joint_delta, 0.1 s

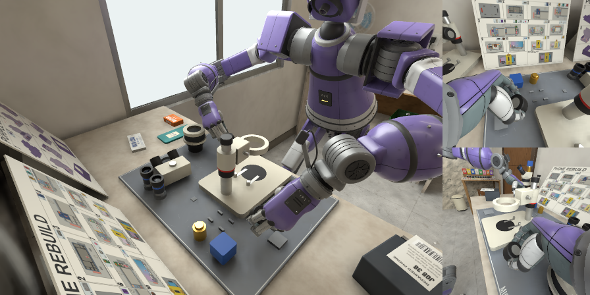R joints 54 60 -26 117 97 -65 -3, 415 -152 71, -32 37 -87, 71 71 5, 34, tips 15 22 124, 25 71 125, 7 71 125, -10 42 56. L joints 114 53 -92 93 83 -42 59, 606 148 81, -12 -55 -83, -98 -7 18, 33, tips 15 -24 124, 24 -71 125, 5 -72 125, -10 -43 56. Torso joints 346. Base. Camera 932 361 514, -58 -60 -55, -72 69 -1

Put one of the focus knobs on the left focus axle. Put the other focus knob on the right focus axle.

R498484504488517516562485t504532489i497480494m499483494r500501499 L477529523531541528539485t506455479i498525492m500524490r500500500 B500500500
